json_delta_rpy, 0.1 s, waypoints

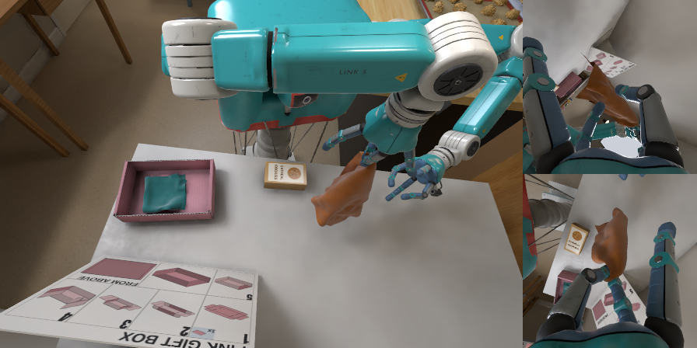R 411 41 1100, 0 0 -100, 86 -51 0, 0, tips 0 -4 124, 82 0 119, 0 4 127, -75 0 122. L 423 205 924, 39 -91 -16, 92 39 1, 25, tips 0 19 123, 96 0 109, 0 -20 123, -93 0 111. Base. Camera 606 -216 1488, -45 13 -88, 19 98 5

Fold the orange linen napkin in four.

{"right": {"position": {"x": 4.1, "y": -1.8, "z": -0.1}, "rotation": {"roll": 0.0, "pitch": 0.0, "yaw": -8.5}, "thumb": {"thumb_x": 0.0, "thumb_y": 16.4, "thumb_z": -10.5}, "index": {"index_x": 3.2, "index_y": 0.0, "index_z": -2.4}, "middle": {"middle_x": 0.0, "middle_y": -26.6, "middle_z": -16.9}, "ring": {"ring_x": 0.1, "ring_y": 0.0, "ring_z": -0.1}}, "left": {"position": {"x": 0.1, "y": -4.3, "z": 0.2}, "rotation": {"roll": -0.5, "pitch": -0.1, "yaw": 1.0}, "thumb": {"thumb_x": 0.0, "thumb_y": 0.0, "thumb_z": -0.1}, "index": {"index_x": 0.1, "index_y": 0.0, "index_z": -0.2}, "middle": {"middle_x": 0.0, "middle_y": -0.3, "middle_z": 0.1}, "ring": {"ring_x": -2.9, "ring_y": 0.0, "ring_z": -3.5}}}
